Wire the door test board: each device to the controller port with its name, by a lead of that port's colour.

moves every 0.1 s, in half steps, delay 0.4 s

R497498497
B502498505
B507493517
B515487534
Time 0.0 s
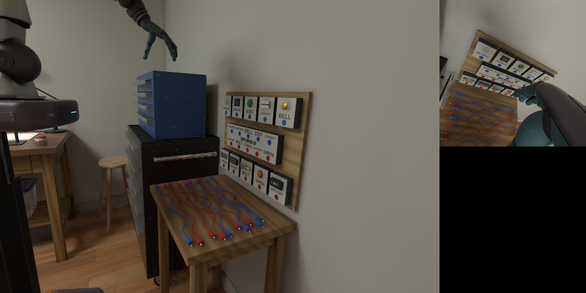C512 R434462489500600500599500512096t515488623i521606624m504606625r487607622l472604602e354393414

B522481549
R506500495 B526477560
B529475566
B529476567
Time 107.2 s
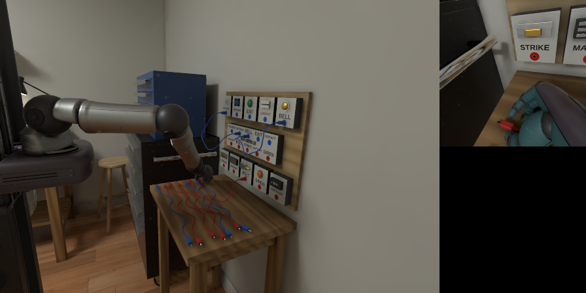C512 R475605524463572559584500554011t506528623i515564626m506543574r490540566l479539560e464518406

R499528498
R499520498
hold
hold
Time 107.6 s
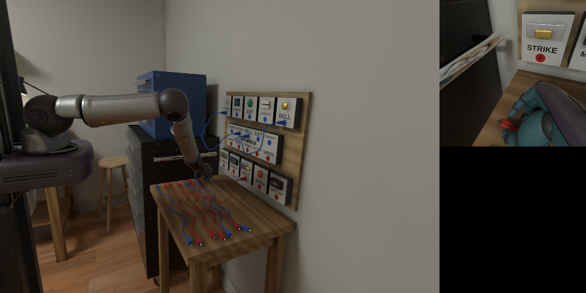C512 R475607525466579552584500555010t514529624i515564626m506543574r490540566l479539560e462507417

hold
Rt498504500i501493499
Ri501493500
Rt498499500
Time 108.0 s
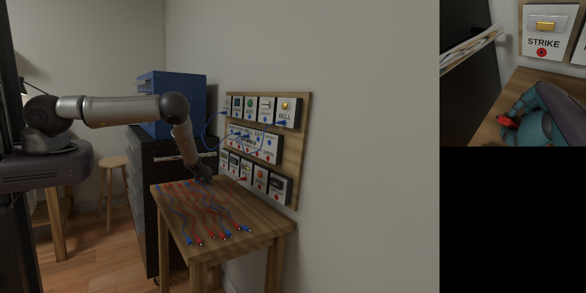C512 R475609525466579552584500555010t517529624i515564626m506543574r490540566l479539560e462509418

Ri501495500
Ri501494500
Ri501493499
Rt498502500i500496499
Rt499508498i501494497m500500498r500500499l500500499
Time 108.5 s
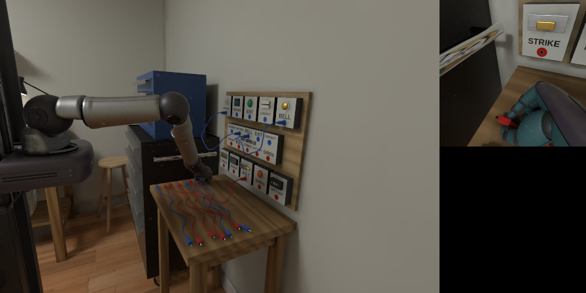C512 R475609525466579551584500555005t517530624i516558626m506543574r490540566l479539560e462509418

Rt499513496i502490495m500500497r500500497l500500497
Rt499514496i502487495
R500496497i502487495m500500497r500500497
R500478494500502500500m500500497r500500497l501500498
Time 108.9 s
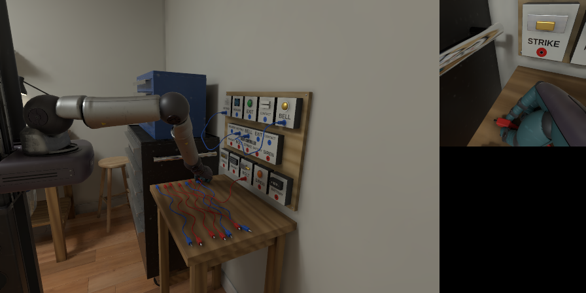C512 R475609525466579552584500555004t517530624i516554626m506543574r490540566l479539560e462509418

R501458489500508500500m500500497l501501498
R502444475500518503500t499508498i502490497m500500497r500500497l501501498
R503442461502528506500t499505499i501494498m500500497r500500497l500500498
R507450447502538509500m500500497l500500498
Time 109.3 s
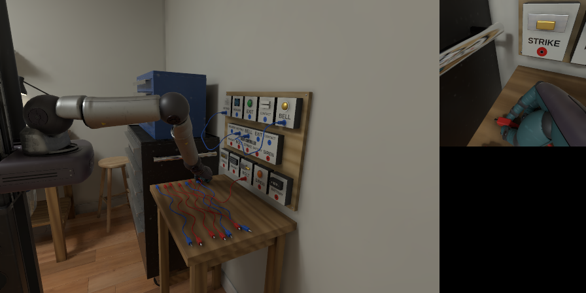C512 R475609525466579551584500555002t517532624i516554625m506543571r490540563l479540557e462509418

R510458441502544509500m500501498r499501498
R515464440502548509500l500501499
R518468445504550507500t501507499i501493498
R524468448505550509500r500501500e483454499
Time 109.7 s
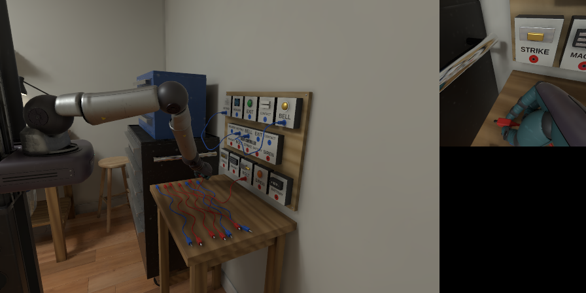C512 R475601521470578555589501546002t516531624i517554626m506543567r491540559l479540554e460497417

R527466451505550509500t501506499i501494498e485458497
R529464454507550508500i501493497r500501500
R530462458505550506500
R533460461505550506500
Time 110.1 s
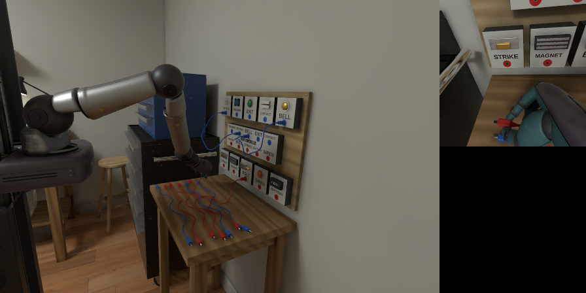C512 R478595512482576563598505521003t515531624i517555626m506544565r490541558l478541553e457487417

R533460464507548508500
R534460466508550506500
R534460466510550505500
R534460469508550503500
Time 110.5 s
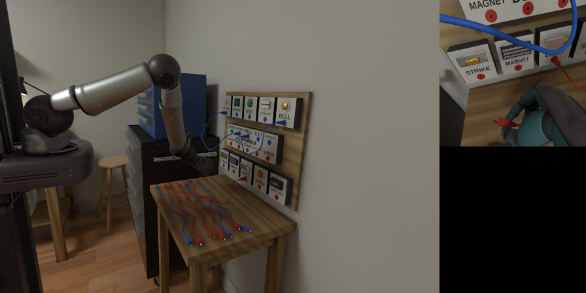C512 R484590505498573568599510493003t516531624i517555625m506544566r490542558l479541553e455480418

R533460471508550503500
R533460474508548503500
R534460479508548503500
R533458483510550502500
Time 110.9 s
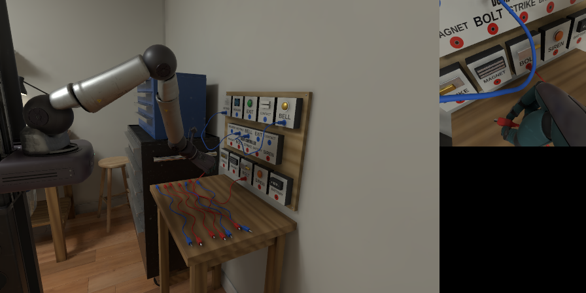C512 R490583500515570570593514467003t516531624i517555625m506544566r490542558l479541553e452474419

R533456490510550502500
R531452497508550501500
R532446504508550501500
R533440511510548499500e491500523
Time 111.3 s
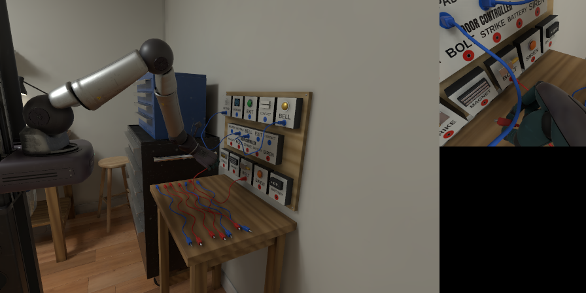C512 R497577496532567567580518443003t516531624i517555625m506544566r490542558l479541553e449471421

R536436517510544499500
R541434523507538499500
R543436526506528500500
R542446525503518500500
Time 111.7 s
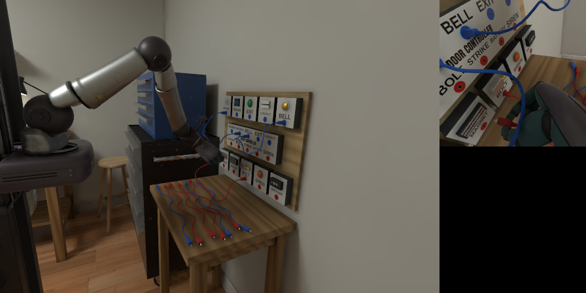C512 R503569496549564559562522424003t516531624i517555625m506544566r490542558l479541553e447469426

R534460518
R522474510502504499500
R511486504
hold
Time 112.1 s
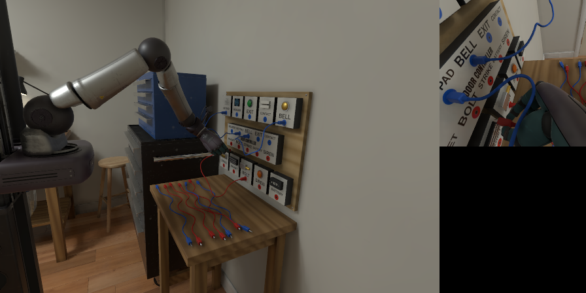C512 R510559499561562550545525414003t516531624i517555625m506544566r490542558l479541553e446470429

hold
hold
hold
hold
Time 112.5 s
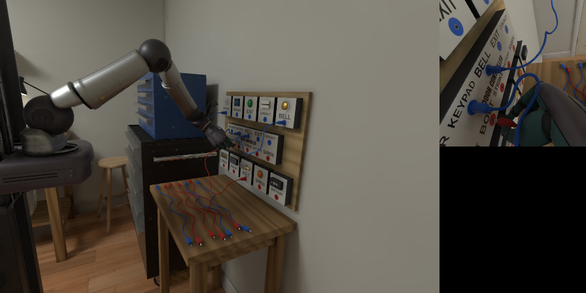C512 R514555501562561549543526413003t516531624i517555625m506544566r490542558l479541553e446470430

R502500496
hold
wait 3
R502502496502494499500
R503504495502488496500
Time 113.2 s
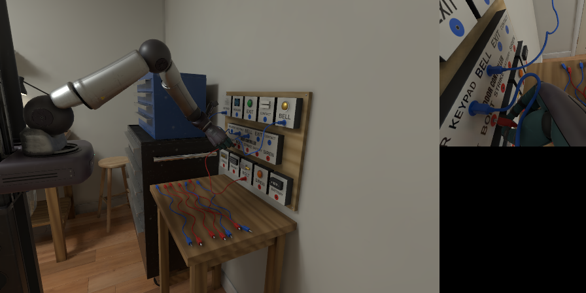C512 R514555501562561549543526413003t516531624i517555625m506544566r490542558l479541553e446470430

R506508492502484493500
R506510495503482495500
R506510498
R507508499
R507508499
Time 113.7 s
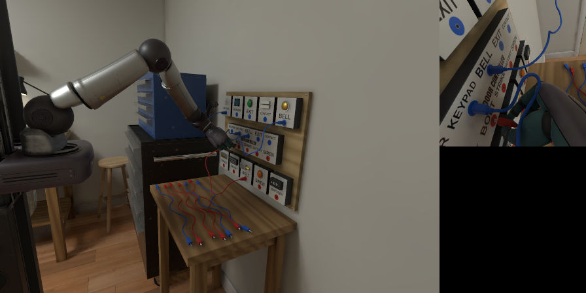C512 R515556501561560552548525416003t516531624i517555625m506544566r490542558l479541553e446470428

R508510501
R507506502
R505502503
hold
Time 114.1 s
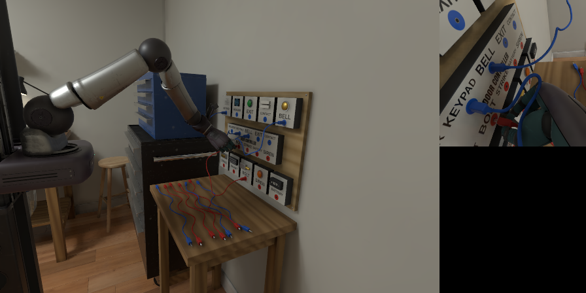C512 R516557501559558556552525419003t516531624i517555625m506544566r490542558l479541553e447470427

Rt500507498i501492498
Rt500508498i501491497m500500499r500501499
Rt501509497i502489496m500500498l500500499
Rt501511497i502487496r500501498
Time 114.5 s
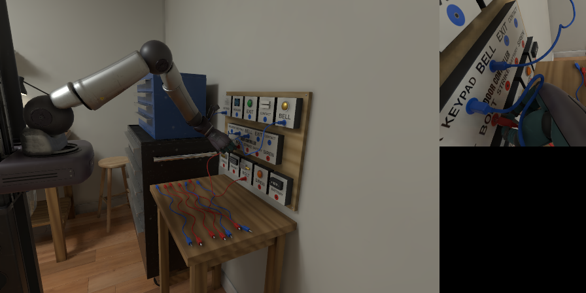C512 R517558501559558556552525419003t516531624i517555625m506544566r490542558l479541553e447472428

Rt501513496i502486495l500501498
Rt501514496i502485494m500501499
Ri503484494
hold
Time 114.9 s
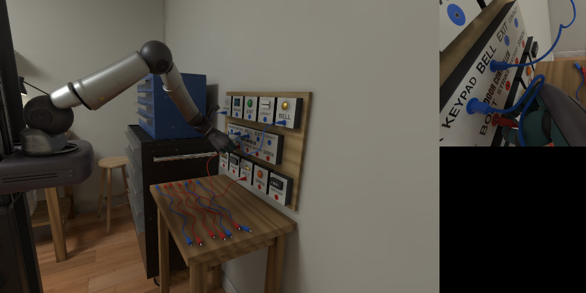C512 R517558501559558556552525419002t515532624i516554626m506544564r490543557l478541552e447472428

R501496502t502521493i504478491
R504496507t503525490i505474487
R508496512500500500500t503526490i505473487
R510496515
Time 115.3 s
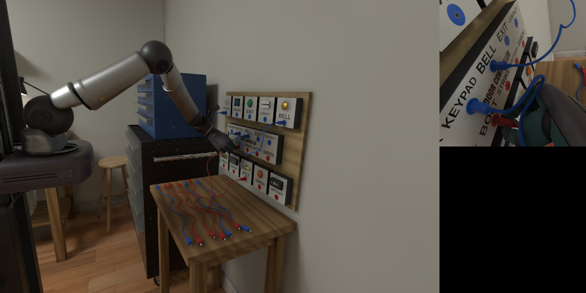C512 R517558501559558556552525419002t515532624i517554626m506545563r490543556l478542551e447472428

R513494515
R514494517
R516496518
R516498518
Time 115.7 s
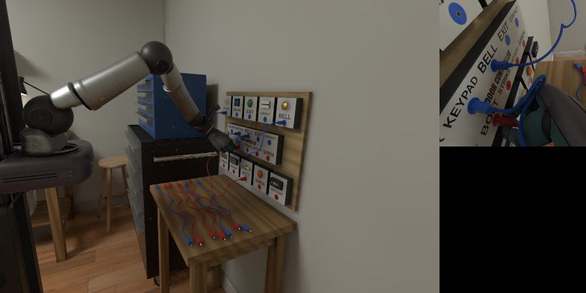C512 R518558502559559556552525418001t515533624i516554626m506545563r490543556l478542551e448472428

R514500517
hold
hold
hold
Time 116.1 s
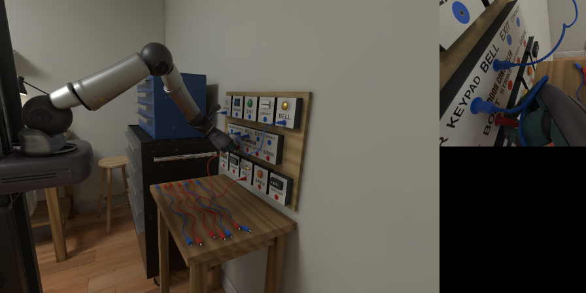C512 R518558503559559555552525418001t512534623i516555626m506545563r490543556l478542551e448473429

R505498506500500500500t506524491i506471487
R500496497t505517494i504480491m500500502r500499502l500499501
R492494494495502507500t504505499i501496497m500499504r500498506l501499503
R485492492493504514500t503496501i499509499m500499508l501497506
R479492491490506519500t503495501i499510499m500499508r500499507l501498507
R474492488488506520500t503494501i499510499m500499506
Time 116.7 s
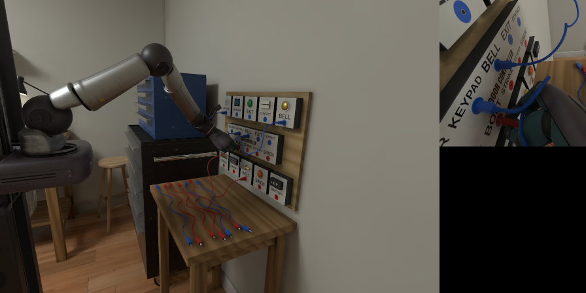C512 R519558503559559555551525418001t511534623i516555627m506545563r490543556l478542551e448473429

R479492491t501496500i499505500m500499504r500499503l500500503
R488496495495502510500t500498500i500501500m500500502r500500502
R495498497t499500500m500500501l500500501
hold
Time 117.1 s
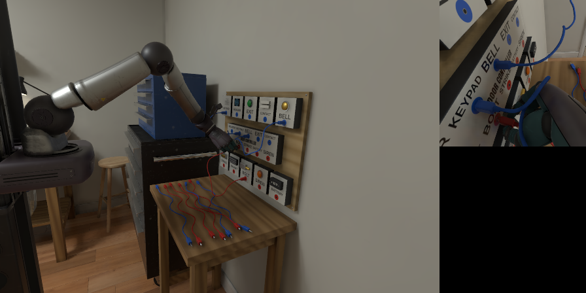C512 R517558502556565552548526416008t515531624i515563625m506544572r490540564l479539557e447472428

Rt500501500
hold
R497498497t500505500i500496500
R496498495t500505500
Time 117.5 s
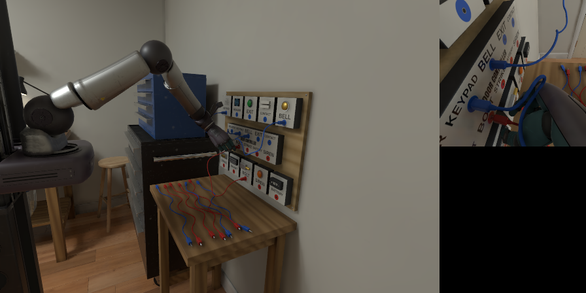C512 R515558501553570549545526415011t515528624i515565625m507544574r490540566l479539559e447471428

Rt500505500
R496498495t500505500i500496500
Rt500504500i500496500
Rt500505500
Rt500505500i500496500
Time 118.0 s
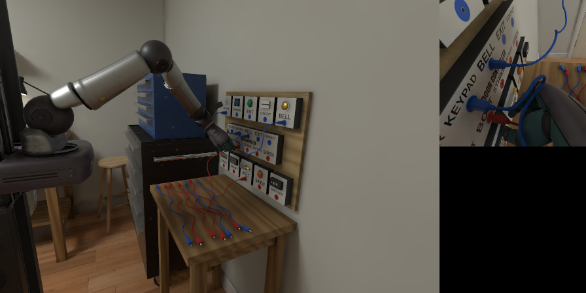C512 R514558501552570549545526415005t515533624i515562625m507544574r490540566l479539560e447471428

Rt500505500i500496500
Rt500500499i500496501
R502496499t501506498i501495498
R504496502t502517494i503485494m500500497r500500497l500500498
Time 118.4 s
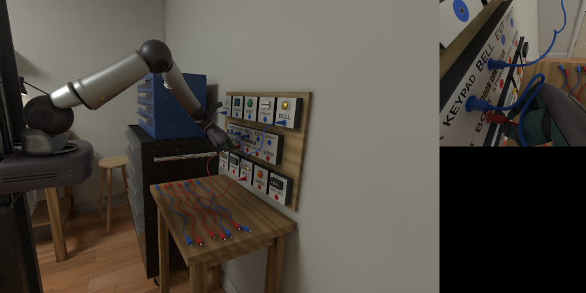C512 R514558501552570549545526415000t515538625i516558625m507544574r490540566l479539560e447471428

R507494505t503526490i505477489l501500497
R508494509t503527489i505475488m500500497
R510494512m500500497r500500497l501501497
R514494517m500500497r500500497
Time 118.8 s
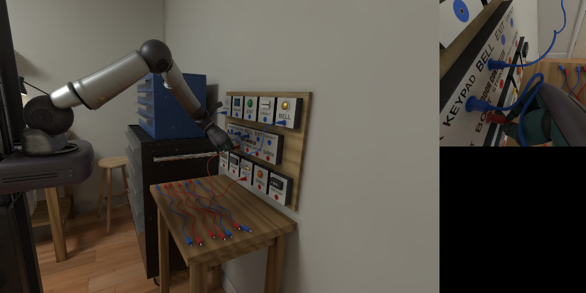C512 R514557501552570549545526415000t515539624i516556626m507544574r490540566l479539559e447471428

R517494520500498497500m500500497l500500498
R520494520m500500497r500500497l500500498
R521496519
R521496519m500500497r500501497l500501498
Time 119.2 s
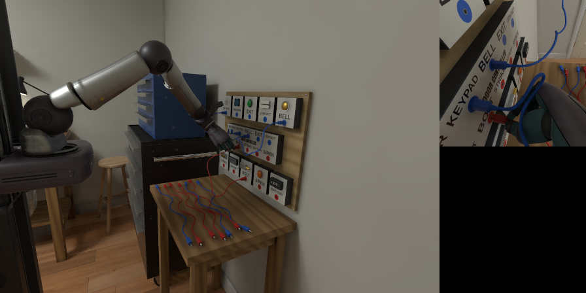C512 R515557501552570548545526414000t513542624i516557626m507544570r490540562l479540556e447472429

hold
Rm500500497r499501498l500501498
hold
hold
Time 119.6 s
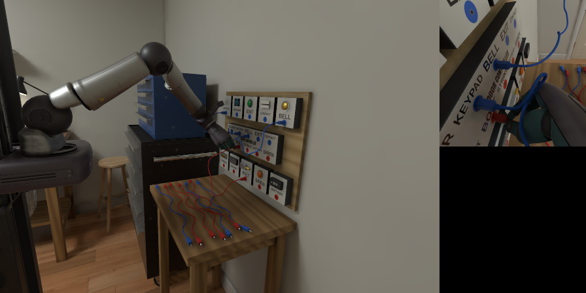C512 R515557502553571548545525414000t513542624i516558626m507544567r491540559l479540553e447473430

Rm500501498r500501499l500501499
R515500511502498499500t505520491i505476490m500501500r500501500
R504498502t503507496i502488495m500500504r500500503l501499503
R492496494500500500500t502492500i500502499m499499509r500498508l501497505
R479492484t502487501i499507500m500499506l500498505
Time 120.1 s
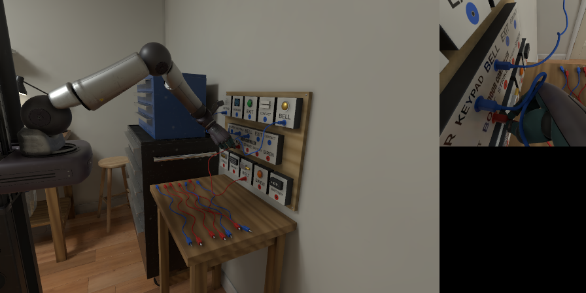C512 R515556502553571547544525414000t513543624i516558626m507544564r490541557l478541552e447473430

R460488471499504498500t502486501i499508500m500500503
R440488451499508498500m500500502r500500502l500500502
R427494431497516497500t500496500i500502500r500500502
R428508409496524495500t499500500m500500502l501500502
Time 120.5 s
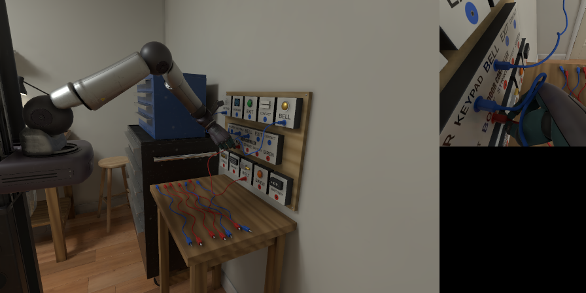C512 R515556502553571547544525414000t514537624i516560625m506544570r490540563l479539556e447471429

R436524391495530497500t500501500m500500502e489476478
R453538380495534497500l500500502
R471548374493536498500m500500502
R489554373492536497500
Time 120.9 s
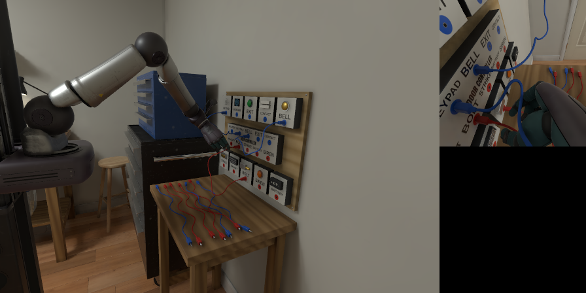C512 R505555493557570542538523410012t515528624i515565626m506544572r490540566l479539558e443464426

R501558372492536497500
R510560373493536498500
R517562372493536498500
R520562372492538499500
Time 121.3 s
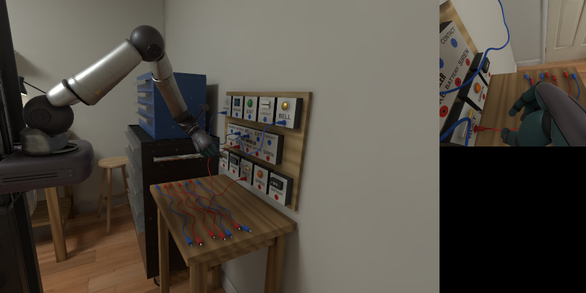C512 R499562473565571528521519404011t515529624i515565626m507544574r490540566l478539560e443463422

R522560375492538499500
R525562379492542499500e537552476
R529562383492544499500
R534564392489546499500
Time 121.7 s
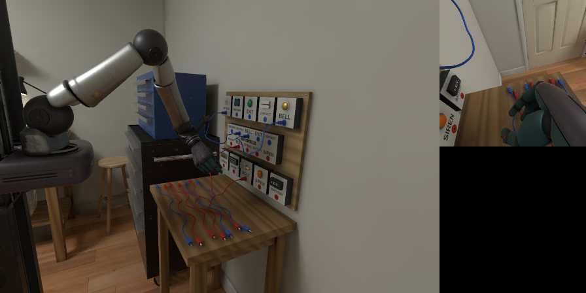C512 R502573452570571512501515401011t515529624i515565626m507544574r490540566l478539560e447467419

R537562411490548501500
R539562435490548501500
R544556462490548501500
R546552487489546502500
